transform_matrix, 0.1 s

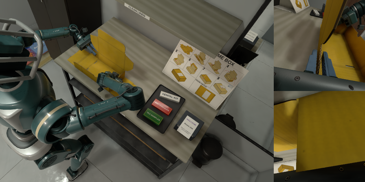R 514 -125 30, 67 2 -75, -4 100 -1, 3. L 553 123 51, 4 -94 -33, -100 -4 1, 14. Base. Camera -31 -596 1095, 45 27 -85, 64 -76 9
right matrix: -0.745 -0.040 0.666 0.514 -0.033 0.999 0.023 -0.125 -0.667 -0.005 -0.745 0.030; gripper: 0.003
left matrix: 0.022 -0.999 0.037 0.553 -0.331 -0.043 -0.943 0.123 0.943 0.008 -0.332 0.051; gripper: 0.014
base: 0.000 0.000 0.000

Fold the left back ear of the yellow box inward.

right matrix: -0.741 -0.035 0.671 0.513 -0.032 0.999 0.017 -0.125 -0.671 -0.009 -0.741 0.027; gripper: 0.000
left matrix: 0.020 -0.999 0.037 0.552 -0.331 -0.042 -0.943 0.165 0.944 0.006 -0.331 0.065
